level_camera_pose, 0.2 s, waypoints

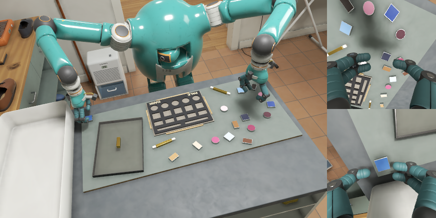R -425 839 757, 0 100 0, -5 0 -100, 42, tips 0 -30 130, 12 29 130, -12 29 130. L 280 764 739, 0 100 0, 49 0 -87, 42, tips 0 31 130, 12 -28 130, -12 -28 130. Base. Camera 877, -7 74 67, 100 10 0
R394710439500600500495500400042t500500500i500500500m500500500 L570691435500600500549500413042t500500500i500500500m500500500 B500500500

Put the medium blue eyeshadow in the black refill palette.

R394712439500600500515500401043 L578696431500600500565500424043i500500501m500500501
